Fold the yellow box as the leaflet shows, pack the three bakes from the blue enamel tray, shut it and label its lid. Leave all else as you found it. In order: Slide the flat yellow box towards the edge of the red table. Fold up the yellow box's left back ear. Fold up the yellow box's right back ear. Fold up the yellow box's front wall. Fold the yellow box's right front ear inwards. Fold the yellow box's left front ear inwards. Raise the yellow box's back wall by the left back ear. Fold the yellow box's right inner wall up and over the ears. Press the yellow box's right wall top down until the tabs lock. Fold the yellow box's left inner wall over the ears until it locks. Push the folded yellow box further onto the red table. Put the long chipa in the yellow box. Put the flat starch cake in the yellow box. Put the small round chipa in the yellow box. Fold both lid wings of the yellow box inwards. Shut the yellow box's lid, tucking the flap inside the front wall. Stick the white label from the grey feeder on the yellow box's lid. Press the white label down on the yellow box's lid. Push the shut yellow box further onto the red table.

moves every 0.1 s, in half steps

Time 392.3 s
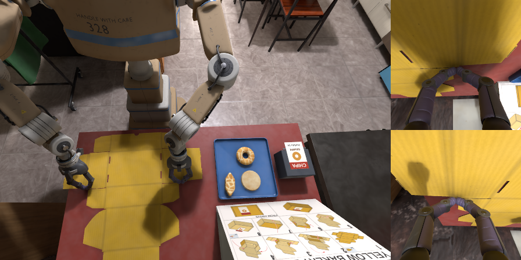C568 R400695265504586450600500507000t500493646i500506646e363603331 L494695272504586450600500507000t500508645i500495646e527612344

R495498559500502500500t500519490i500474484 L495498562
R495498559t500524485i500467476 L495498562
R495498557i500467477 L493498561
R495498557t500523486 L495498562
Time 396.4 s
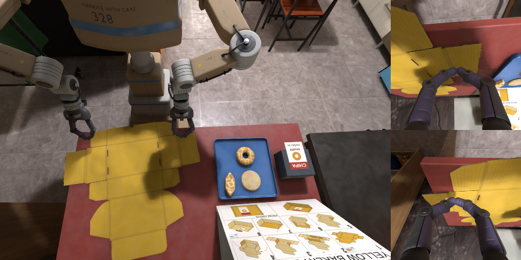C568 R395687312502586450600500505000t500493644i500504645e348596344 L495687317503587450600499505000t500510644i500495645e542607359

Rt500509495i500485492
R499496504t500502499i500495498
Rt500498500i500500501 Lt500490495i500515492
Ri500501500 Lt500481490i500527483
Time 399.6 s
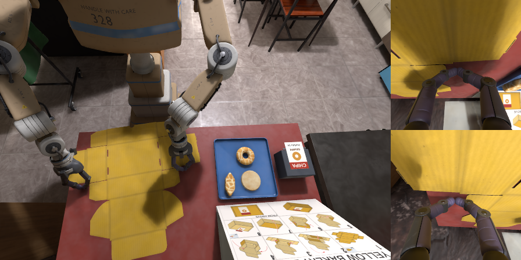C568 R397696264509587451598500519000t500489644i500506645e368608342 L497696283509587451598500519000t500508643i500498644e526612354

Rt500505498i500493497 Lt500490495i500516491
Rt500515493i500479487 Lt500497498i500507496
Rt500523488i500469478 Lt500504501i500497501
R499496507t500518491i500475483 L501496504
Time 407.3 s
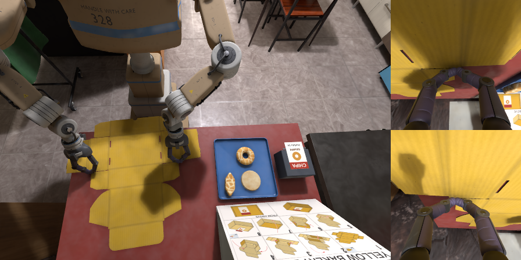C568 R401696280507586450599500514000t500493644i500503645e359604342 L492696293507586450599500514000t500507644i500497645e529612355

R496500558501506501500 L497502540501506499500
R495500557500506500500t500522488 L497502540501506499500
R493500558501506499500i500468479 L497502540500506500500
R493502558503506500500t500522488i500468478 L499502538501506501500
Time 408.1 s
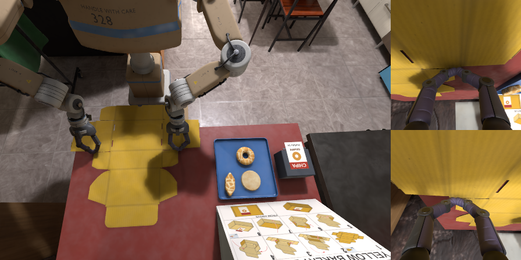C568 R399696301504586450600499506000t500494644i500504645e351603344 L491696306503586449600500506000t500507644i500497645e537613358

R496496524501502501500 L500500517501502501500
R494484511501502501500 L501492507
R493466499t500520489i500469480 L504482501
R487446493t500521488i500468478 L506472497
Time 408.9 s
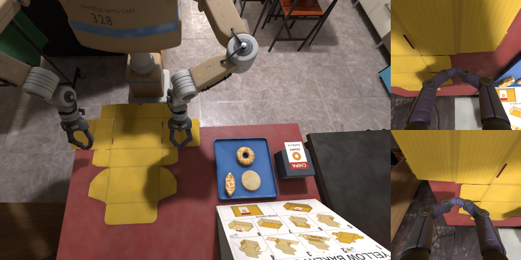C568 R396686302503587450600500505000t500494644i500504646e348597344 L494687306502586450600501505000t500507644i500497645e540608358

Rt500519488i500469479
Rt500513493i500478487 Lt500484491i500526484
Rt500506496i500487493 Lt500490495i500517491
R500496503t500499499i500497498 Lt500497499i500507497
Rt500498500i500500499 Lt500502500i500501500
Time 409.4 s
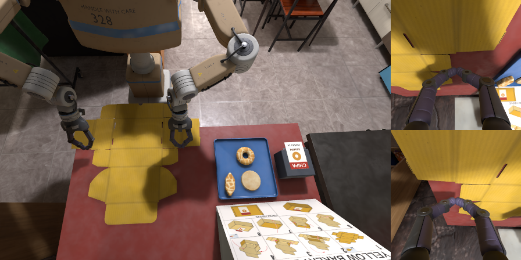C568 R396687302503587450600500505000t500492644i500504645e348597344 L494687306502587450600500505000t500508644i500496645e540607358

L500496503500500503500t500502500i500499500
L501496499503500511500t500503500i500496500
Rt500503498i500494497 L501496496504498521500t500506501i500490501
Rt500513493i500481489 L501494493504498524500t500506501i500489501
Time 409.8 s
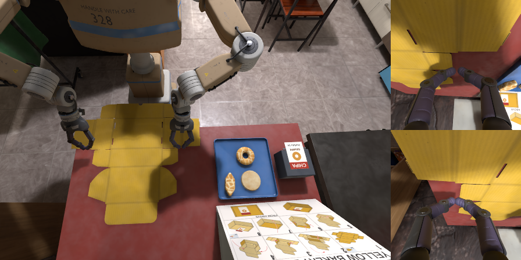C568 R396686302503587450600500505000t500492644i500505645e348597344 L494687306494588452599510506006t500513645i500490646e544608360

Rt500517491i500476485 L503494494504498524500t500507501i500489501
Rt500509495i500486492 L501494493506498525500i500494501
Rt500502499i500495498 L501494493506498525500t500505500i500494500
Rt500497501i500501501 L501494493504498524500t500503500i500497500e524502518
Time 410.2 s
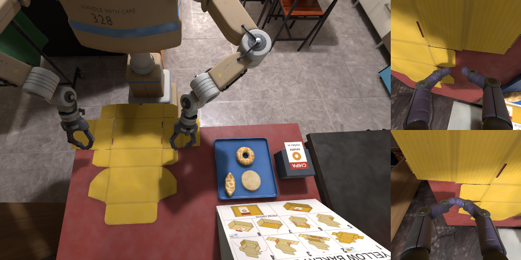C568 R396686302503587450600500505000t500492644i500504644e348597344 L494686304480587456596527509022t500520646i500481647e551609365

R507496513501500499500 L503494494504500524500t500504500i500495500
R527494535507498496500 L503492494504500524500
R544490552511496491500t500503498i500496498 L503494494504498524500t500504500i500495500
R549490559513496490500t500513493i500483489e521494496 L503494494504498524500i500497500
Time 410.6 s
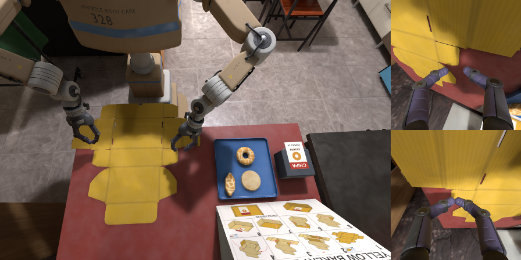C568 R403685309507589455600495507000t500491644i500504645e350597344 L494685302465584458590542511030t500524646i500477647e555610369

R547492558513498493500t500521488i500472480 L501496493504498524500t500505500i500495500
R546492559513498493500t500515491i500478485 L501496493504498524500
R543494556513496490500t500508496i500487493 L500494494504498524500t500505500i500495500
R540498556513496490500t500501499i500497498 L500494494504498524500
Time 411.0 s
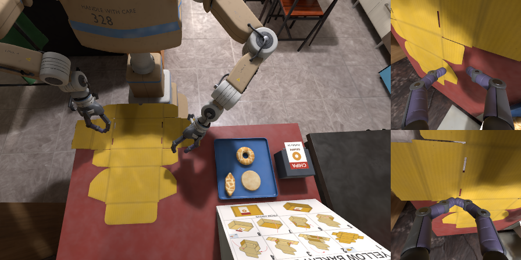C568 R413685321514592464599489508000t500492643i500503644e355596342 L494685300451578461581557514040t500529646i500472647e557612371

R537502553513496493500t500496501i500504502 L500496494506498523500t500505500i500495500
R536504552511498494500 L500496494506498523500i500496500
R533508552510498493500 L500496494504498524500t500505500i500494500
R532510554510498493500t500508497i500489495 L501494493504498524500t500504500
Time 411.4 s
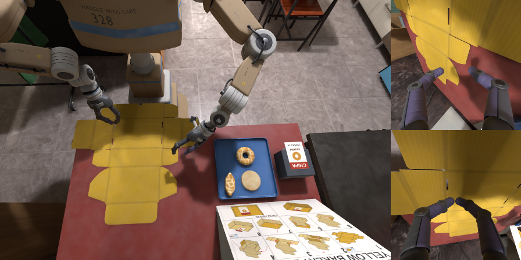C568 R421687332519594471598483509001t500489643i500507645e359599342 L494684298439570463570570518050t500534646i500467647e558615373

R532510554510496493500t500518492i500475485e518512498 L501496496504500524500t500506500i500494500
R530510552510496493500t500522488i500470479 L497494494504498524500t500504500
R529510548510498493500t500515492i500478486 L499496496504498521500t500505500i500495500
R524508544508498494500t500507496i500487492 L499496496503498520500t500503500
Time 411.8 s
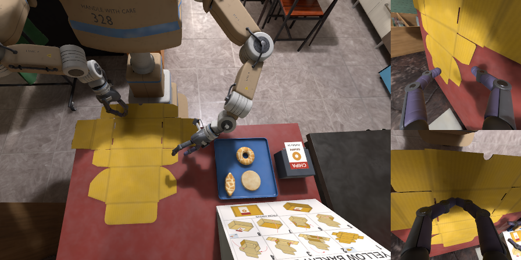C568 R427689343523595478597478509000t500493642i500504644e364602342 L494684297429561465557579521061t500540646i500462647e557618373

R520506537507498496500t500500499i500496498 L499496496503498517500t500503500i500497500
R513504527504498496500t500495501i500503501 L499496499503500511500
R507502516 L499496501500500506500
R501498507501500499500i500503501
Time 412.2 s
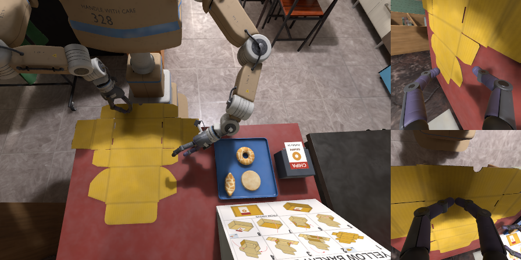C568 R430690347526595481597476510001t500489643i500506645e366604342 L494683296425556465551583523065t500542646i500460647e556619373

Rt500508497i500489495 L497498503500500500500
Rt500518492i500476486
Rt500522488i500470479 L499496501
Rt500515492i500478486
Rt500507496i500487493
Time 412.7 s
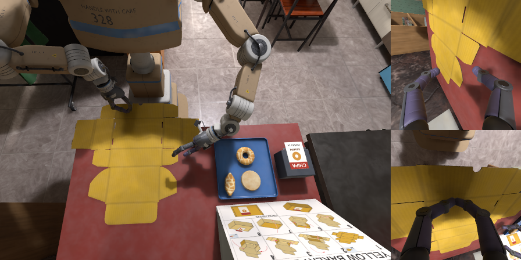C568 R430690347526595481597476509000t500492642i500503644e366604342 L494683296425556465551583523065t500542646i500460647e556619373

Rt500501500i500496499
Rt500496502i500503502
R497500500t500496501i500504502 L494498503
Ri500503501
Rt500508496i500489494
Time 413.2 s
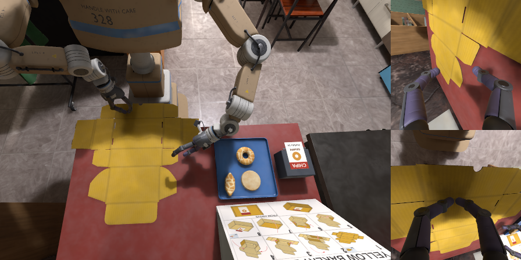C568 R430691347526595481597476509002t500488644i500507645e366605342 L494684296425556465551583523065t500542646i500460647e555620373

Rt500518491i500475484
Rt500522488i500470479
Rt500515492i500478486
Rt500508496i500487493
Rt500501500i500496499
Rt500496502i500503502
Rt500496501
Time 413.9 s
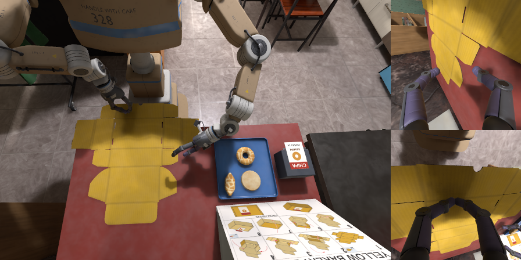C568 R430691347526595481597476509000t500491643i500505645e366605342 L494684296425556465551583523065t500542646i500460647e555620373

Ri500503501
Rt500501500i500499500
Rt500512495i500484491
Rt500521490i500471481
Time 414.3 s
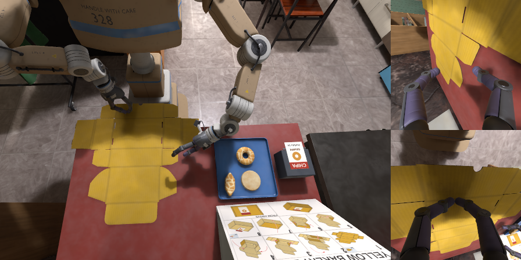C568 R430691347526595481597476509000t500491643i500504645e366605342 L494684296425556465551583523065t500542646i500460647e555620373

Rt500521489i500471480
Rt500513493i500480488
Rt500506497i500489494
R497500503t500499500i500498500
R497510503t500496501i500503501
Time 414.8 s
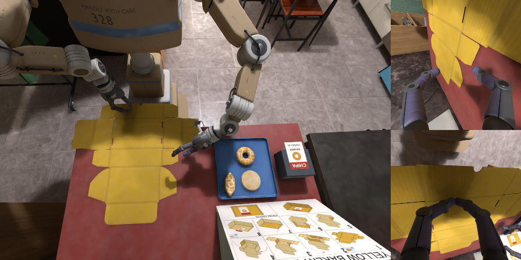C568 R430691347526595481597476509000t500491643i500504645e366605342 L494684296425556465551583523065t500542646i500460647e555620373

R497520503 L497498503
R496524501 L492504503
R496522501500498500500t500506498i500491496 L487510502
R497522503t500516492i500477487 L486514500500498500500
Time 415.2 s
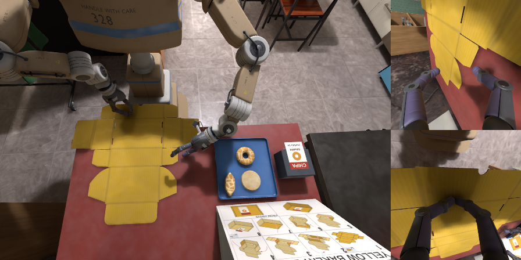C568 R430696347526595482597476510000t500491643i500504644e365608343 L493685296425556465551583523065t500542646i500460647e554621372

R499520501t500522488i500469479 L482512502
R499512501t500517491i500476484 L473504502
Rt500509495i500485491 L465498502
Rt500502498i500494497 L460496500500500500500
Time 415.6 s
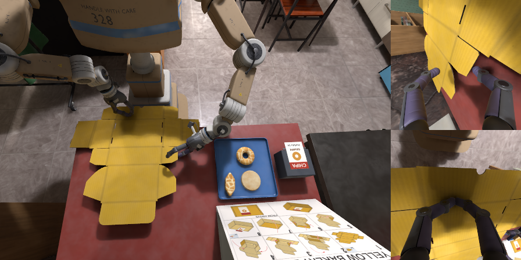C568 R430699347526595482597476510000t500493643i500504644e365611343 L487687296425556465551583523065t500542646i500460647e552623372

R497488503t500496501i500503501 L463496500
R499464501 L479496502
R504448490i500503501e506458491
R515454456501500501500t500506498i500492496e510458493 Lt500499500
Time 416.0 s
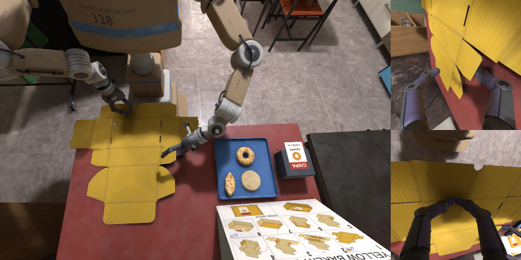C568 R431692345526595481596476510000t500489643i500506645e365606342 L483687295425556465551583523066t500542646i500460647e551624371

R523474422504500504500t500516493i500478488e518468496
R530484398506502506500t500522488i500470479
R532492391506502506500t500516491i500476485
R532496399504500504500t500509495i500485492
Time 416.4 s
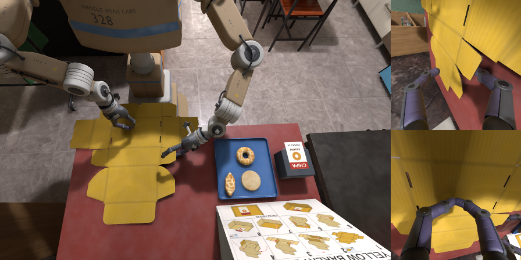C568 R437690323521597486598480508000t500493643i500503644e372601342 L483687295425556465551583523066t500542646i500460647e551624371

R523506422503500503500t500502499i500494498
R512522456t500496501i500503502
R500532489t500496501
R496532501i500503501
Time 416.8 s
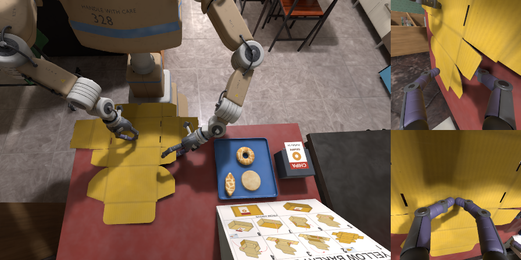C568 R440695315520597487598481508000t500490643i500506645e379603343 L483687295425556465551583523066t500542646i500460647e551624371

R497522503t500506498i500492496 Lt500499501
Rt500515493i500478486
R501508504t500520490i500468478
Rt500519490i500469479 Lt500498500
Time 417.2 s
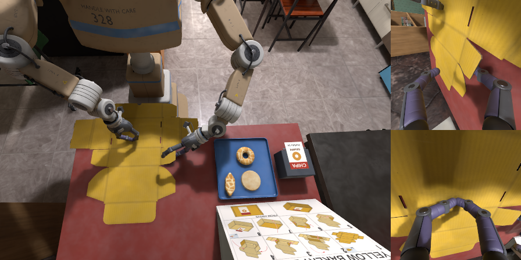C568 R440696315520597486598481508000t500495641i500504644e380605343 L484687295425556465551583523066t500542647i500460647e551623371

Rt500519491
R499506504500500500500i500469480 L496490501499500501500
Ri500468480 L489474503497502506500t500499499
L480460503497504509500
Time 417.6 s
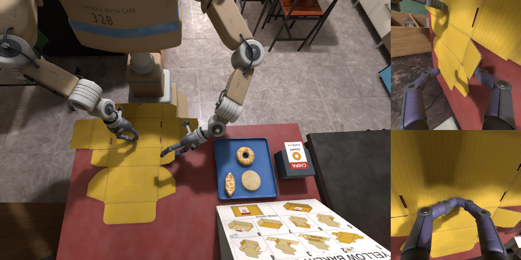C568 R440696315520597486598481508000t500495642i500505644e380605343 L482684296423553465549585522066t500542646i500460647e551623371

Rt500519490i500467479 L470456502497504506500
L460460500499504501500e493482484
L453468499501504499500t500498500
Rt500520490i500466478 L449478498501502496500
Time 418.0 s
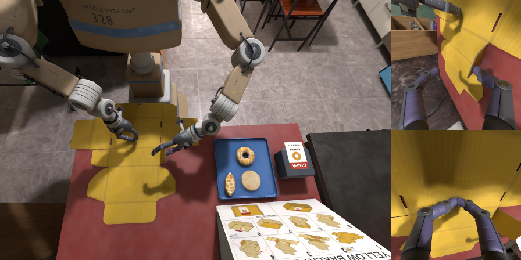C568 R440696315520597486598481508000t500496642i500505645e380605343 L474677295422553467549585521066t500542646i500460647e550620369

L445488499503502494500
L445498499503502491500t500498500
L448510499504502490500
L453518499504502490500
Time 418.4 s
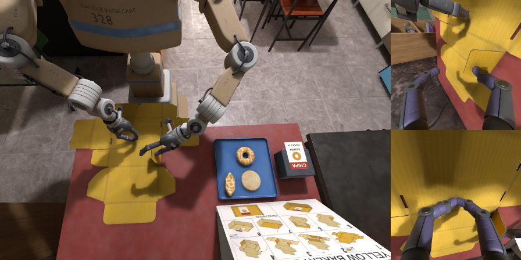C568 R439696315520597486598481508000t500496643i500505645e380605343 L465678295424557469553582522065t500541646i500460647e544620364

L459524499504502490500
L466526500504502490500
L475526500503502491500
L483524500503502494500
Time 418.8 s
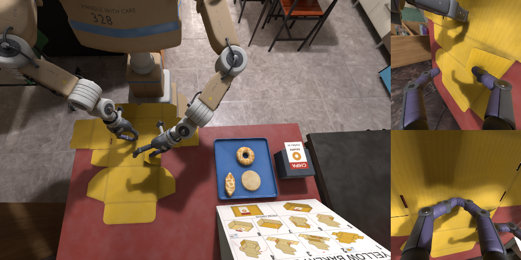C568 R439696315520597486598481508000t500496643i500505645e380605343 L457684294428564472559577523064t500540646i500460647e535620360

L490514501t500501500
L496496501
L500468503
L501444501
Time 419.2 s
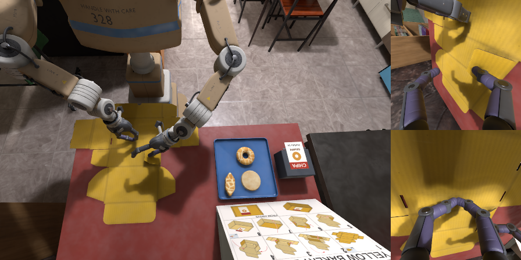C568 R439696315520597487598481508000t500496643i500505645e380605343 L456681294428564473560577523064t500541646i500460647e534620359

L501434501t500501501
L500436503
L499442501t500501500
L497452503
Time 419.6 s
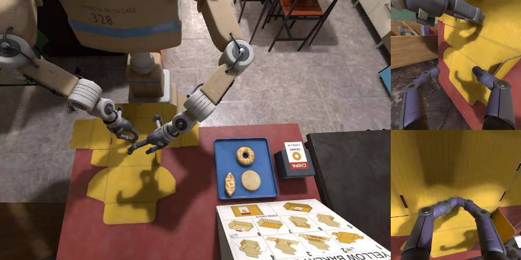C568 R439696315520597486598481508000t500496643i500505645e380605343 L456669294428564473560577523065t500542646i500460647e537614358

L499464501
L501478501
L500488503
hold
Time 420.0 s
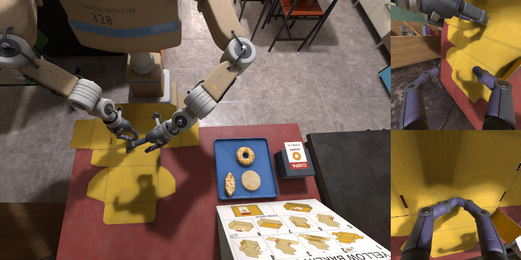C568 R439696315520597487598481508000t500496643i500505645e380605343 L456665294428564473560577523066t500542646i500460647e538612358

hold
hold
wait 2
L501500501
hold
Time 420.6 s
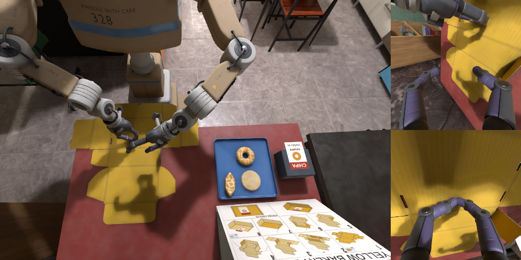C568 R439696315520597486598481508000t500496643i500505645e380605343 L457666294428564473560577523066t500542646i500460647e538612358

hold
hold
R499502504 L499498510500500497500t500499500
R499494504i500466478 L500500517499502496500i500501500
R496482504t500513494i500474485 L502500527499502493500t500494500i500508499e511490503
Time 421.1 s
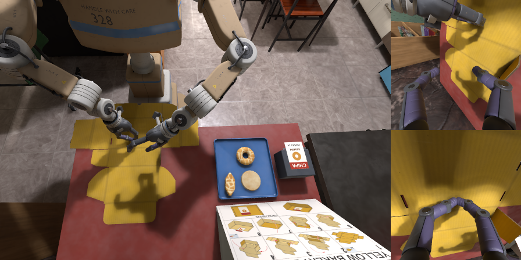C568 R439695315520597487598481508000t500496643i500506646e379605343 L457666296429565473561576522065t500541646i500460647e539612359

R492468503t500500499i500493495 L502502538499504490500t500495500i500505500
R484460502499502499500t500491502i500506500 L502502547498504487500t500498500i500503500
R477462497500502494500t500491502i500508500 L500504554498506484500t500491499i500512498
R469468492501502490500t500490502i500510501 L502506555498506484500t500496500i500503500
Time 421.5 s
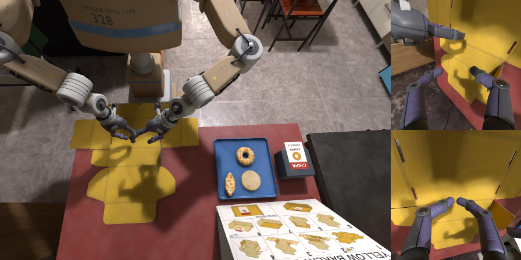C568 R436688314523596486597478507006t500488645i500511646e374601342 L458667305435572474569570519048t500534646i500469646e543610360

R460476489501504487500t500493501i500508501e442488496 L502508555498506484500t500493499i500510499
R455482486501506484500t500494501i500507501 L502508555498506484500t500498500i500500501
R452486483500506483500t500495500i500506500 L502506555500508483500t500494499i500509499
R450488482501506482500t500495500i500505500 L502504555500506483500t500497501i500500501
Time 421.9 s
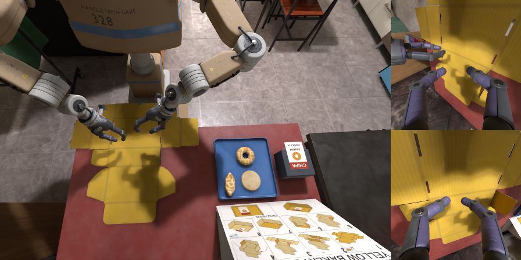C568 R427685310533593485595468503022t500480646i500519647e360599342 L459670317443578476577561515037t500528645i500474646e546609361

R450488482501506482500t500495500i500505500 L502506555498506484500t500495499i500509498
R450488482501508482500t500496500i500505500 L502510552498506484500t500497501i500500501
R450490482500508483500t500495500i500506500 L500512551498506484500t500495499i500509498
R452490483500506483500t500496500i500505500 L498512548498506484500t500497501i500500501e483490489
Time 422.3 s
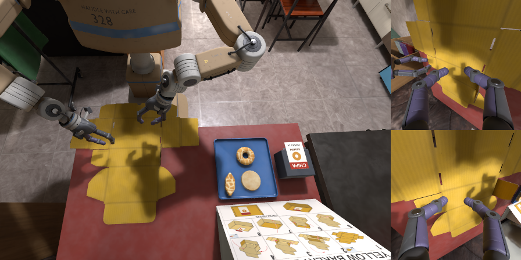C568 R417683306543589484590456498034t500474646i500525647e345601345 L459672327451584477584552511027t500524645i500479645e545608361

R453488482501506482500t500495500i500505500 L498514545500506486500t500495499i500507498e479490487
R453488482501506482500t500496500i500504500 L495518542500506486500t500488496i500517494
R452490483500506483500t500495500i500505500 L495522540498506484500t500496500i500503501
R456490482501508482500t500496500i500505500 L492524537498506484500t500499502i500499503
